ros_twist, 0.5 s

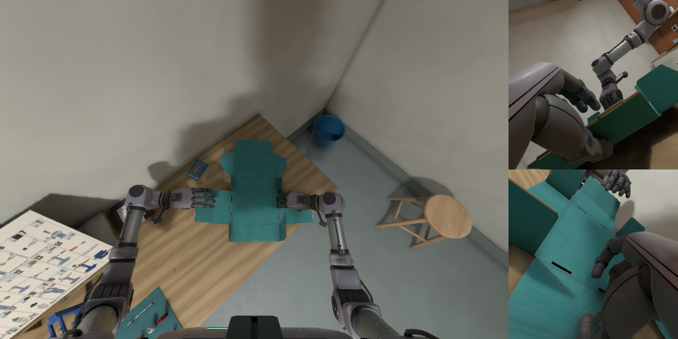R 357 -140 13, 6 35 -93, 13 93 36, 28, tips 15 17 108, 24 76 109, 5 44 74, -11 40 66, -27 37 60. L 347 198 103, 1 -71 -71, -1 71 -71, 46, tips 16 -25 126, 24 -82 127, 5 -90 125, -15 -94 121, -38 -93 107. Base. Head 0 69. Camera 216 0 851, 36 0 -93, 0 -100 0

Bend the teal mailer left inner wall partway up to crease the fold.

right_twist: {linear: {x: 0.000, y: 0.000, z: 0.000}, angular: {x: 0.00, y: 0.00, z: 0.00}}
right_gripper: {position: 0.031}
right_thumb: {thumb_x: 0.002, thumb_y: -0.002, thumb_z: -0.001}
right_index: {index_x: 0.000, index_y: 0.000, index_z: 0.000}
right_middle: {middle_x: 0.000, middle_y: 0.000, middle_z: 0.000}
right_ring: {ring_x: 0.000, ring_y: 0.000, ring_z: 0.000}
right_little: {little_x: 0.000, little_y: 0.000, little_z: 0.000}
left_twist: {linear: {x: 0.000, y: 0.012, z: -0.007}, angular: {x: 0.00, y: 0.00, z: 0.00}}
left_gripper: {position: 0.057}
left_thumb: {thumb_x: -0.003, thumb_y: 0.035, thumb_z: -0.003}
left_index: {index_x: -0.001, index_y: -0.006, index_z: -0.005}
left_middle: {middle_x: 0.000, middle_y: 0.013, middle_z: 0.001}
left_ring: {ring_x: 0.001, ring_y: 0.018, ring_z: 0.000}
left_little: {little_x: 0.003, little_y: 0.017, little_z: 0.004}
cmd_vel: {linear: {x: 0.000, y: 0.000}, angular: {z: 0.000}}
head: {pan: 0.00, tilt: 0.00}
